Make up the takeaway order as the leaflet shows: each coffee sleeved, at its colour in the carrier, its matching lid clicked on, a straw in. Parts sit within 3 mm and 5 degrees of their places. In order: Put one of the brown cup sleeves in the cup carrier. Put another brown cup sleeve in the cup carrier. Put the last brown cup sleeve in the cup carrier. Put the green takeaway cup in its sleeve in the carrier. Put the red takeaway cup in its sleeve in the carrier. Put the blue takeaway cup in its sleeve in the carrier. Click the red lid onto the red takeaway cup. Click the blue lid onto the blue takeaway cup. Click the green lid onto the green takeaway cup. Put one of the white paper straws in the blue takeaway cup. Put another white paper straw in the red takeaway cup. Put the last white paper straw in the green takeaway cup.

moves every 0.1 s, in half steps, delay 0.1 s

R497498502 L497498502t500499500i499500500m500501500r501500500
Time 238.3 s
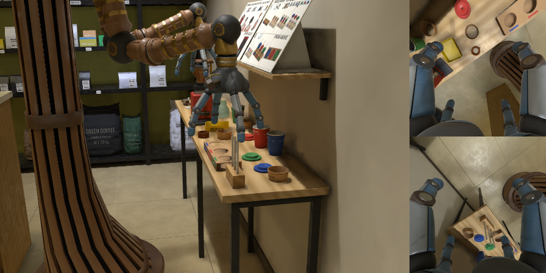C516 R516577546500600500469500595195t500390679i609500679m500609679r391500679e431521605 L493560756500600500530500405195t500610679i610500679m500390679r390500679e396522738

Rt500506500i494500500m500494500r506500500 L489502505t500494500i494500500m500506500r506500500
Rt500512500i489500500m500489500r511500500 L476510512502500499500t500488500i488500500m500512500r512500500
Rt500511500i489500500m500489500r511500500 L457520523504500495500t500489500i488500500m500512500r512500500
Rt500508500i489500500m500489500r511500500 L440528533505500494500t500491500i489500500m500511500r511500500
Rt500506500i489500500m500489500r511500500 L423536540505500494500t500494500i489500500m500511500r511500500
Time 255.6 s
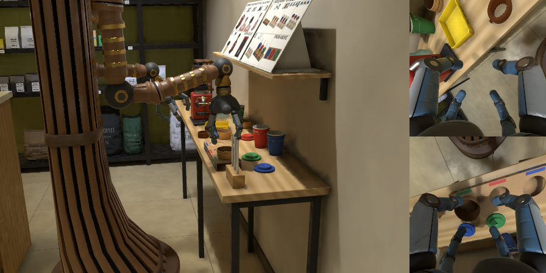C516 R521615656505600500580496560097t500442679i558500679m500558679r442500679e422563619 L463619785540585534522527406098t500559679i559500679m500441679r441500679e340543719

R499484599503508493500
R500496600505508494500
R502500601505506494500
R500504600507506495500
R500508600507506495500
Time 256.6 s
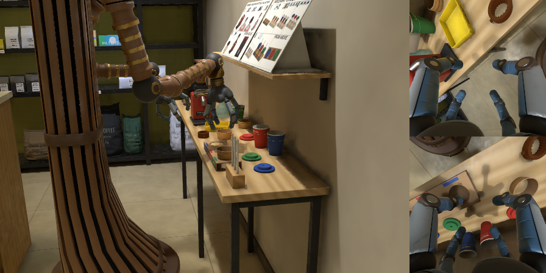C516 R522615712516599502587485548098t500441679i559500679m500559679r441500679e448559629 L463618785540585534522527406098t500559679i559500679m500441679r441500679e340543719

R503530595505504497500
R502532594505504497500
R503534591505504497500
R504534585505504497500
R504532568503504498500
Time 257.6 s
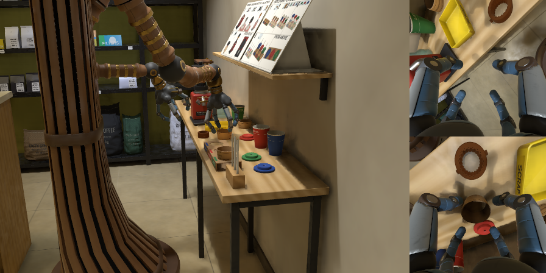C516 R524630750520598503589481541098t500441679i559500679m500559679r441500679e468545654 L463619785540585534522527406098t500559679i559500679m500441679r441500679e340542719

hold
hold
R499502498501500504500
R500506497500500510500
R500514497497500517500
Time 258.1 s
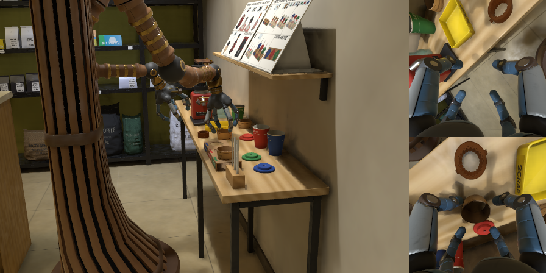C516 R524630750519598503589481541098t500441679i559500679m500559679r441500679e468545654 L463619785540585534522527406098t500559679i559500679m500441679r441500679e340542719

R502522499497500520500t500503500i498500500m500498500r502500500
R502522499498500518500t500508500i492500500m500492500r508500500
R500518497499500516500t500512500i488500500m500488500r511500500
R498512497498500511500t500511500i488500500m500488500r511500500
R498508497500500507500t500504499i494500499m500494499r506500499
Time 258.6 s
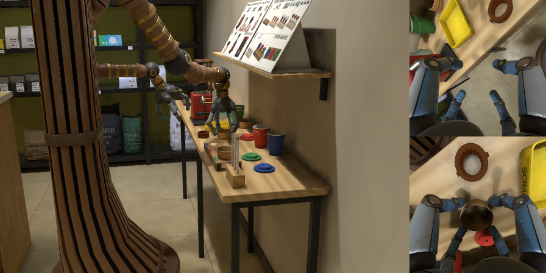C516 R524636750503600500591497541084t500449679i552500679m500552679r447500679e474539661 L463619785540585534522527406098t500559679i559500679m500441679r441500679e340542719

Rt500514496i481500494m500481494r520500494
Rt500500501i498500500m500501500r503500500
R499498498500500500500t500508498i489500497m500488497r511500497
Rt500517493i476500491m500476491r523500491
Rt500520492i473500489m500472489r527499489
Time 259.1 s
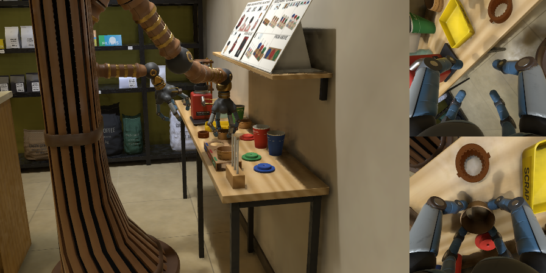C516 R524637750500600500591500541071t500455679i545500678m500545678r455500678e475538663 L463618785541585534522527406098t500559679i559500679m500441679r441500679e340542719

Rt500515494i478501492m500478492r521499492
Rt500512495i481501493m499482493r518499493
Rt500510496i484501494m499484494r515500494
Rt500509497i486501495m500486495r514500496
R499498496m500487496r513500496
Rm500486495r514500496
hold
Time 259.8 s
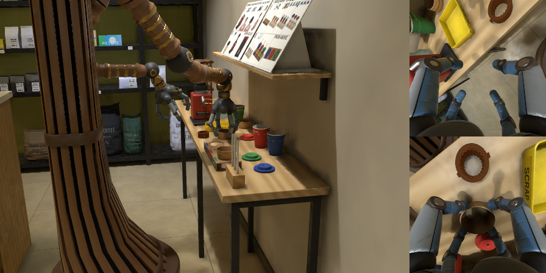C516 R524637750500600500591500541068t500456678i543500678m500544678r455500678e475538663 L463619785540585534522527406098t500559679i559500679m500441679r441500679e340542719

hold
R496488491499498498500
R492476481500496497500i487500496m500487496r513500496
R485470462500492493500t500509497
R479466439499488488500
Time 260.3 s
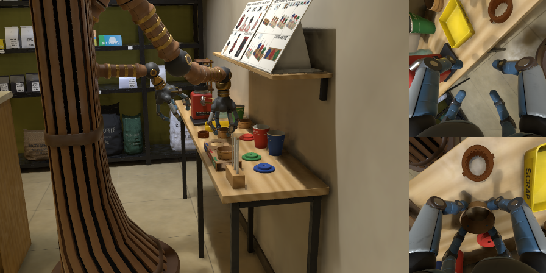C516 R524634748502600500590498543068t500456678i544500678m500544678r455500678e474540659 L463619785540585534522527406098t500559679i559500679m500441679r441500679e340542719

R474462418498484487500
R473456406498482487500
R477458401498482490500
R482462398497480495500
R487468394493480500500
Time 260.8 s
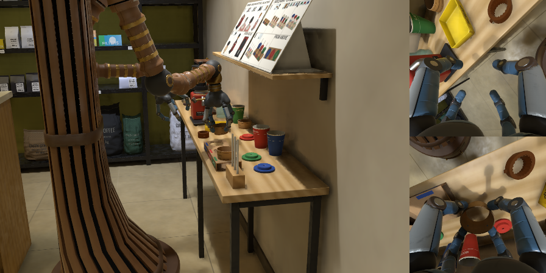C516 R518623724512599502581489557068t500456678i544500678m500544678r455500678e457555636 L463618785541585534522527406098t500559679i559500679m500441679r441500679e340542719

R493474390492480503500
R497484387495480506500
R498492386496480508500
R499500388495480511500
R501508390495482511500
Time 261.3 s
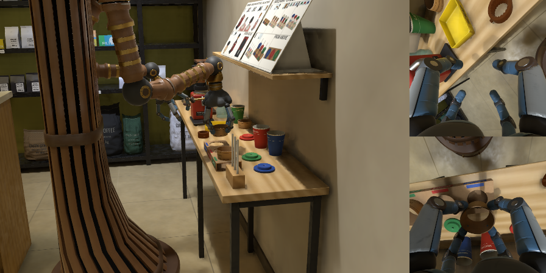C516 R516618695508600501569494572068t500456678i544500678m500544678r455500678e437561624 L463619785541585534522527406098t500559679i559500679m500441679r441500679e340543719

R501514401497484510500
R501518418497486507500
R502518440496490505500
R500516461498494504500
R499510481
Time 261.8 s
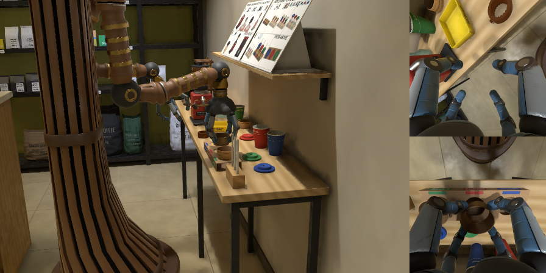C516 R517622674500600501559499581068t500456678i544500678m500544678r455500678e428563620 L463618785540585534522527406098t500559679i559500679m500441679r441500679e340543719

hold
R499498498497500500500
R497498500
R497500500
R497508500
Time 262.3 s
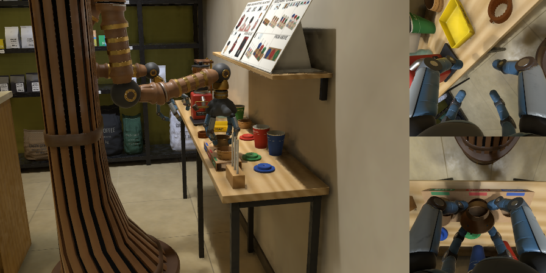C516 R517623672500600500558500581068t500456678i544500678m500544678r455500678e427563620 L463619785540585534522527406098t500559679i559500679m500441679r441500679e340543719

R497516500
R497518500
R497516500
R496514498
R499510498
